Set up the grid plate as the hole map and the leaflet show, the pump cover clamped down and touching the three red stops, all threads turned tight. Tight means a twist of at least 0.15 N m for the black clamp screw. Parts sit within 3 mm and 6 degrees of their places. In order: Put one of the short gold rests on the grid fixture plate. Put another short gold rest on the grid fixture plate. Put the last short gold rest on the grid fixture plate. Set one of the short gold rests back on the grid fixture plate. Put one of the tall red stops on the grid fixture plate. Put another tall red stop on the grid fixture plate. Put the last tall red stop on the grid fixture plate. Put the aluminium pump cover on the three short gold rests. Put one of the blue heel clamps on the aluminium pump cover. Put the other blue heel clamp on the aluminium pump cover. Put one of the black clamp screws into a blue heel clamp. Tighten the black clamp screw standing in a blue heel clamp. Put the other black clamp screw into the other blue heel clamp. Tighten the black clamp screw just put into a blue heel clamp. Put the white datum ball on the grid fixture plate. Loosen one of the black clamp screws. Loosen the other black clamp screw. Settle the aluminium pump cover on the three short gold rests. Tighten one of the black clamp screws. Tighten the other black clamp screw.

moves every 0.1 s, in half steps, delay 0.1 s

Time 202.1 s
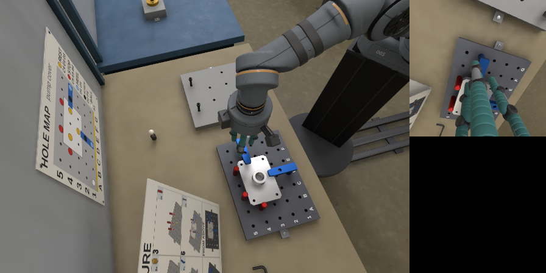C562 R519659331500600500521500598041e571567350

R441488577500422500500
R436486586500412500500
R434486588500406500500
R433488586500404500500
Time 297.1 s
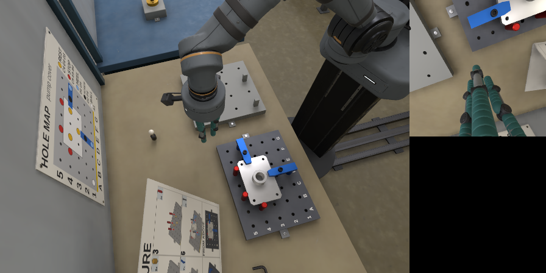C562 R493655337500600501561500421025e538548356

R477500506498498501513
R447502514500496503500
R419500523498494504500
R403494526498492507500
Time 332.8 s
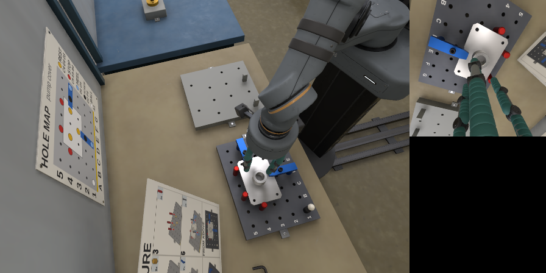C562 R530655311500600500487500401054e553542351

R507514479
hold
R500500500
hold
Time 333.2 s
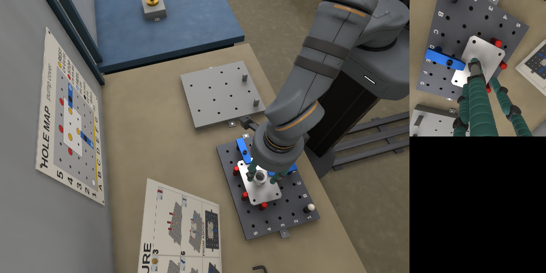C562 R531657307499600500488500401054e554545346

R500502500
R500514500
R500528500502500499500
R500532500
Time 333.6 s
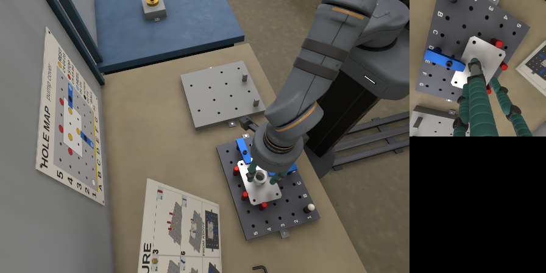C562 R531659307500600500488500401054e554545345

R499530498
R498522501
R498516501
R500508500
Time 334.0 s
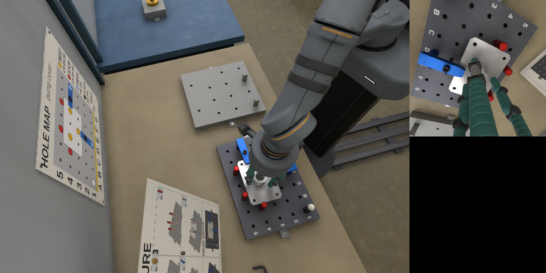C562 R531665307500600501488501401054e552549342

hold
hold
hold
R500500500500500500460
R498500501500500500460
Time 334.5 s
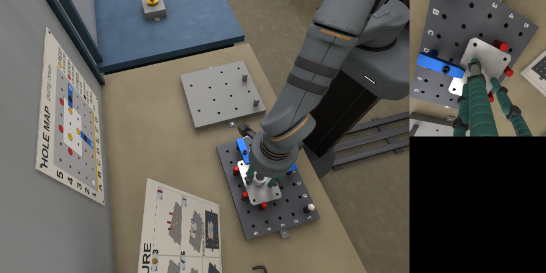C562 R531666307500600500488500401054e552549342

R498500501500498500460
R498500501500500500460
R500500500500500500460
R500500500
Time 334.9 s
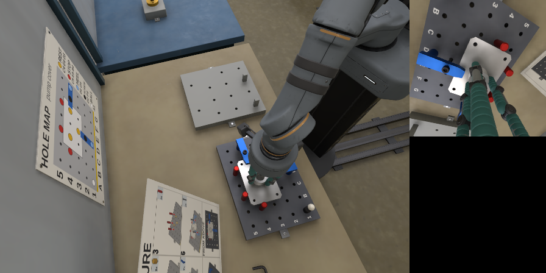C562 R531666307500600500488500401038e552549342

hold
hold
hold
hold
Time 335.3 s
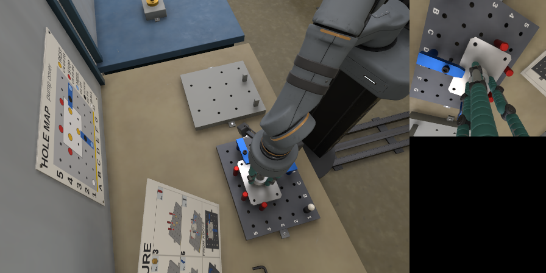C562 R531666307500600500488500401038e552549342

hold
hold
hold
hold
R497500500500498500500
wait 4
R496500498
hold
hold
R494500499
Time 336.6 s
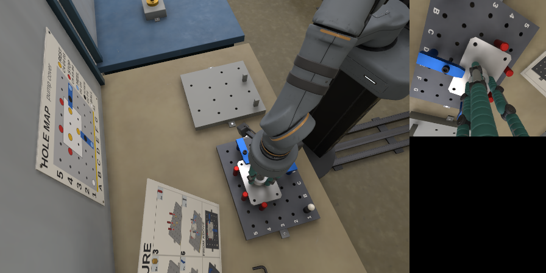C562 R531666307500600501489501401038e551550342

hold
hold
R497500500
R500500500500500500500
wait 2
R500500500500500500515
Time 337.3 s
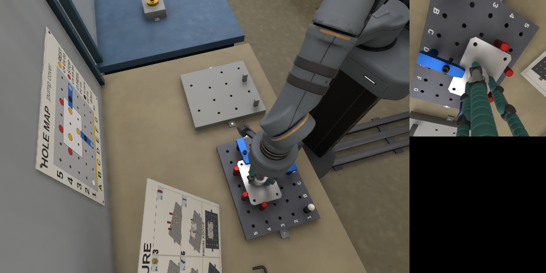C562 R531666307500600501489501401038e552549342

hold
hold
hold
hold
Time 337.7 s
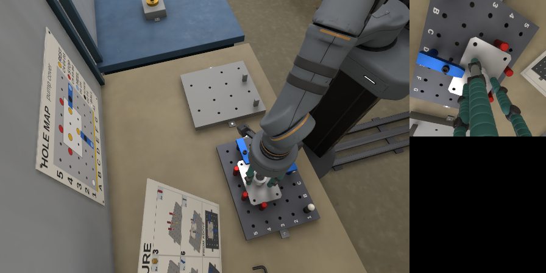C562 R531666307500600501489501401053e552549342

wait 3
R500482500
R500464500
R500456500
R500460500
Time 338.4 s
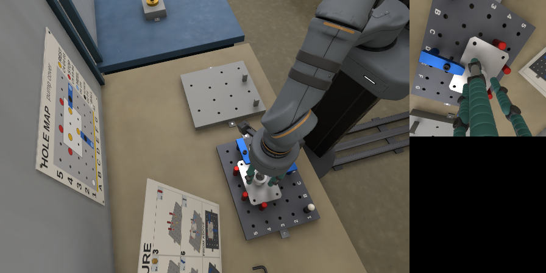C562 R531662307500600500489500401053e553547344

R500476500
hold
hold
R512500503500546500476
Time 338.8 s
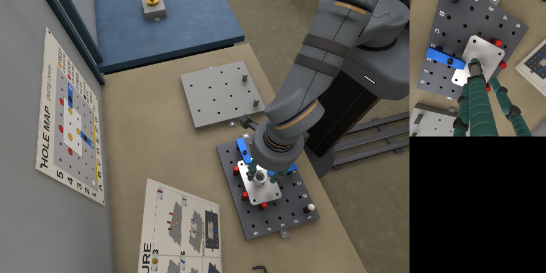C562 R531656307500600500489500401053e554545346

R525500506500590500500
R529500505500608500500
R528498506500610500500
R525498506499610498500
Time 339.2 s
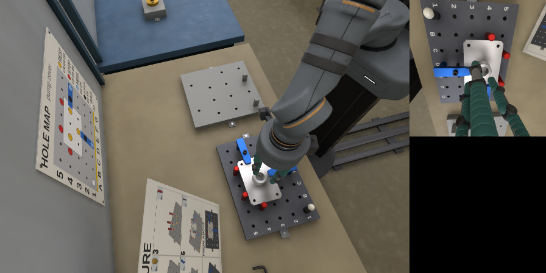C562 R535657308500600500440500420038e557543346

R526498507499610498500
R525498506500612500500
R527500505502610499500
R526502507502610499500
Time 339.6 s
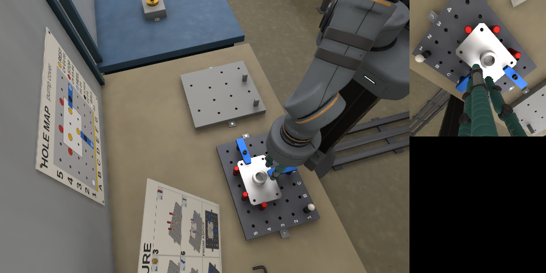C562 R541656309500600500400500490029e561540346

R526504507500606500500
R525508506500588500500
R522514505500566500500
R512512503500536500500
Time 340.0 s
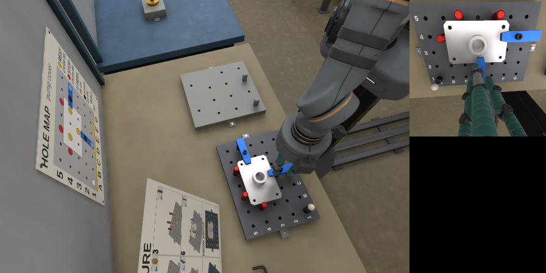C562 R546657311500600500421500561029e565538344

hold
hold
R501514502502500499500
R501526502
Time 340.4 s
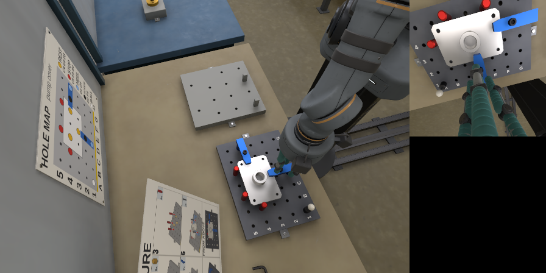C562 R548659311500600500432500573029e565538343

R500526500
R500520500
hold
hold
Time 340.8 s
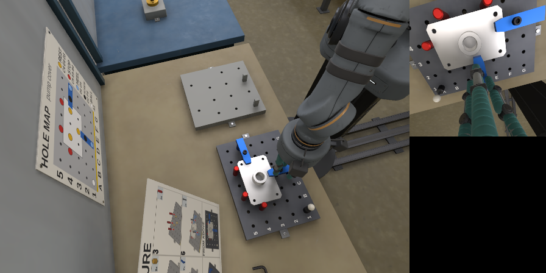C562 R548664311500600501432500573029e563541340

R500500500
hold
R500500500500500500471
hold
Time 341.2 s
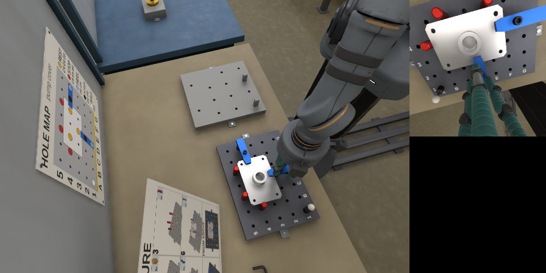C562 R548664311500600501432500573029e563541340

hold
hold
hold
hold
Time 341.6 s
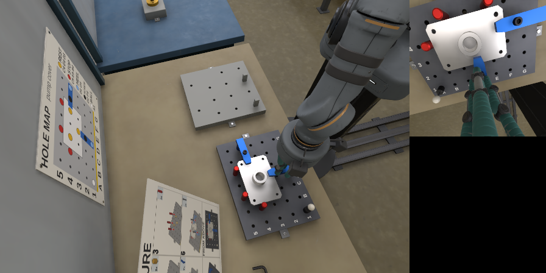C562 R548664311500600500432500573016e563541340

hold
hold
hold
hold
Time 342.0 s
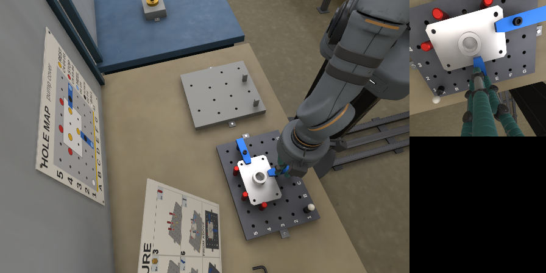C562 R548664311500600500432500573015e563541340

hold
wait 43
R503500500499494498500
R504500502500458500500
R504500505500420500500
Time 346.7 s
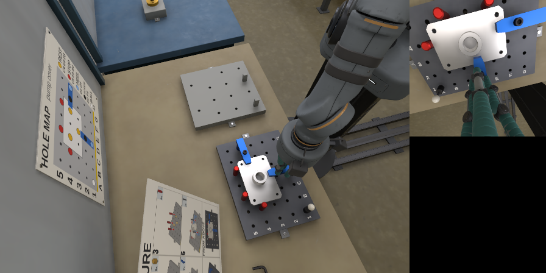C562 R548664311500600500428500570015e563541340

R505500506502402499500
R503500508502398499500
R503500508500398500500
R502500509500400500500
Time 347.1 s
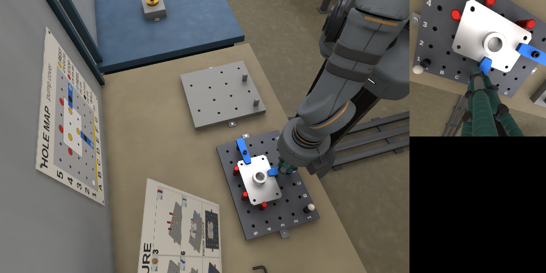C562 R548664312500600500400500505015e563541342

R499500508503400500500
R498500507503400500500
R498500507501400502500
R497500505501400502500
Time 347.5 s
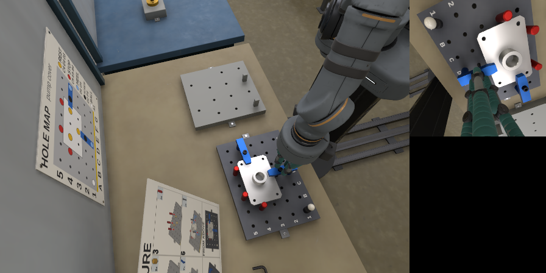C562 R548664314500600500423500436015e562541344

R497500505501400502500
R495500504501400502500
R494500502501400502500
R494500502501408502500
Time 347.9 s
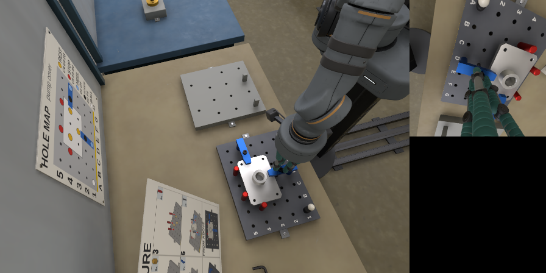C562 R547664315499600500487500401015e561542346

R496500501501442502500
hold
R501500502500496500500
R501500502500500500500
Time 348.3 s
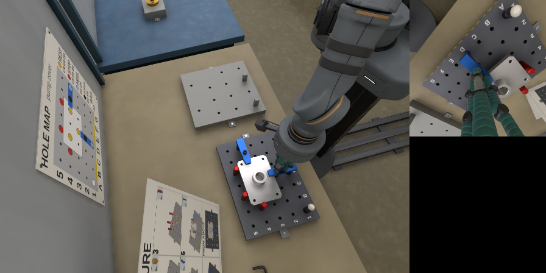C562 R546664315499600500523500403015e560542347

hold
hold
R501500502500500500514
hold
hold
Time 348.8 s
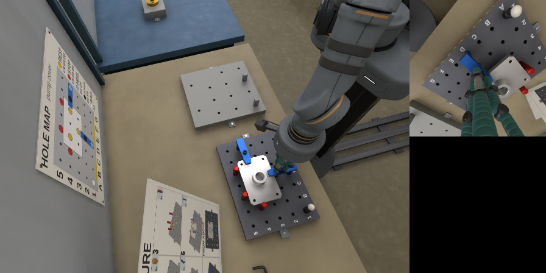C562 R546664315499600500523500403018e560542347

hold
hold
R499498498
R500496500
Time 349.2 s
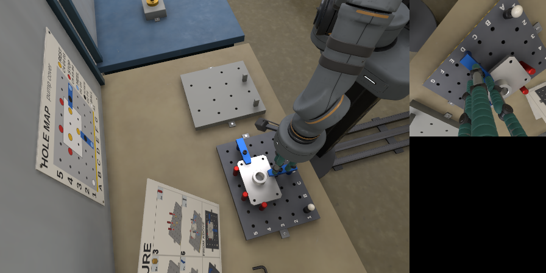C562 R546664315499600500523500403029e560542347

hold
hold
R500498500500500500525
R500484500
R496470498500504500500
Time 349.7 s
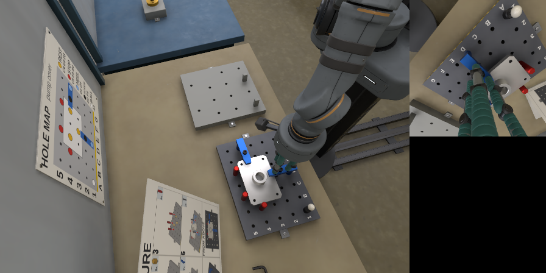C562 R546663315499600500523500403029e560542347

R481466489500516500500
R464470483500530500500
R445480472500540500500
R438492470502542499500
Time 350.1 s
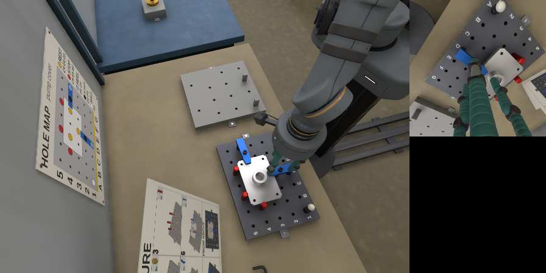C562 R542657313499600500511500401054e560540350

R449506474500530500500
R466514483498516501500
R485510491498506501500
R495502497
